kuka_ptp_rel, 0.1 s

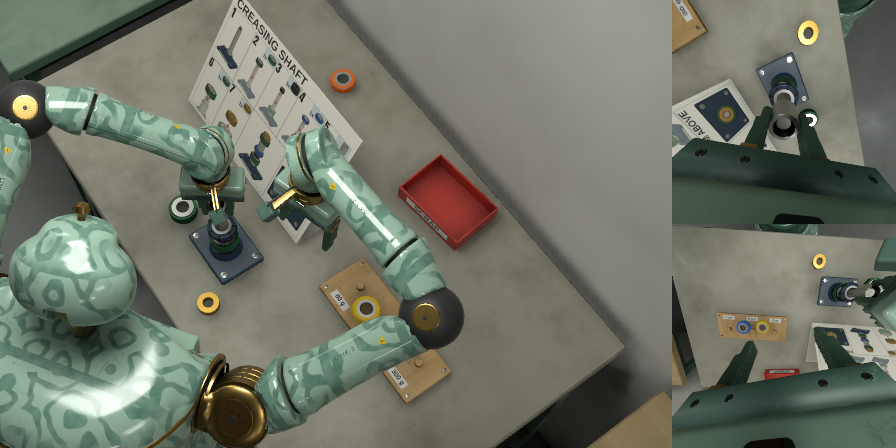R joints 135 49 -102 112 -98 120 -141, 396 -217 334, -10 3 -100, 30 95 0, 80. L joints 122 5 -114 94 137 -82 121, 442 -22 183, 1 0 -100, -32 95 0, 35. Torso joints 310. Base. Camera -235 -474 1760, 41 14 -90, 35 -94 2

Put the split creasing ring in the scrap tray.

R: PTP_REL {A1 -3.20, A2 -0.25, A3 1.34, A4 -0.47, A5 1.59, A6 -2.45, A7 8.44}
L: PTP_REL {A1 1.78, A2 0.52, A3 0.87, A4 -0.34, A5 2.56, A6 -1.98, A7 -0.16}
L: GRIP(0.0)
